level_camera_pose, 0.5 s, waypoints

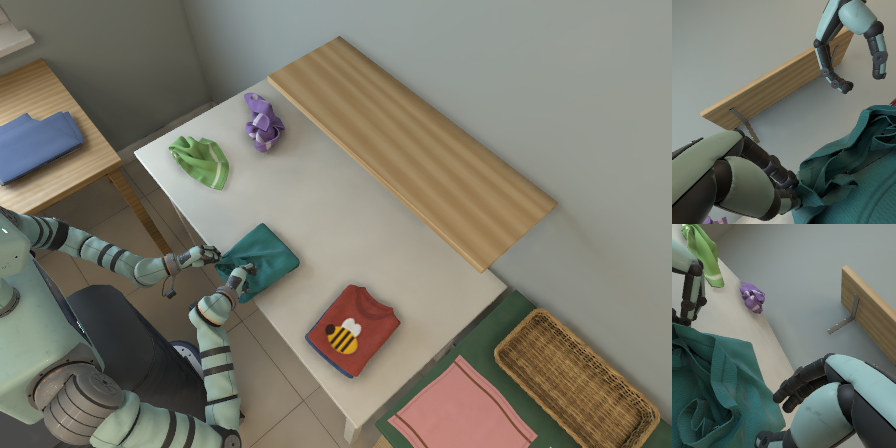R -237 1187 527, 26 91 32, 26 -38 88, 29, tips 13 19 104, 18 60 105, 3 61 105. L -344 1245 625, 76 62 21, -51 76 -39, 0, tips 11 -34 105, 19 -41 105, 3 -37 104. Base. Camera 1276, 0 86 51, 100 0 0
R441797382526591532526462588029t500500500i500500500m500500500 L414811406576562521449576461000t500500500i500500500m500500500 B500500500

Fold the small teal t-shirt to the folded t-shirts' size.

R438798380542584535495464593017t501505499i499496499m500497500 Lt504482493i497512494m502503498
